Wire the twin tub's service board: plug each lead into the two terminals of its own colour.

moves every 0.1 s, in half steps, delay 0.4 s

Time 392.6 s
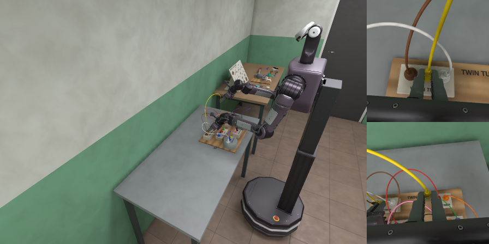C534 R570707633447579531552500586011e685691614 L541756595447578532551500586011e617693503

L503514498
L503520498
L503522498498500497500
L503526498
L503528498496502495500
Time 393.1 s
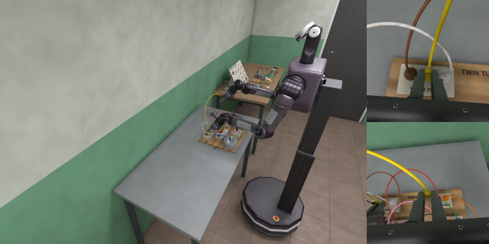C534 R570707633447579531552500586011e685691614 L541756595447578532551500586011e617693503

hold
hold
L503514498
L503508498498500497500
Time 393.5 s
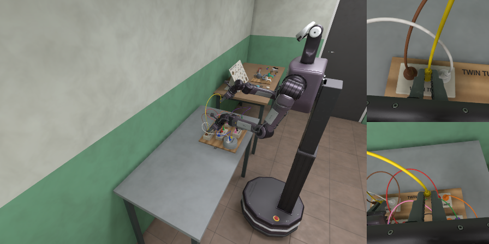C534 R570706633447579532552500586011e685691613 L541758595446578532551500586011e617693504

L503500498499500498500
L502496499
L503494500500500500500
hold
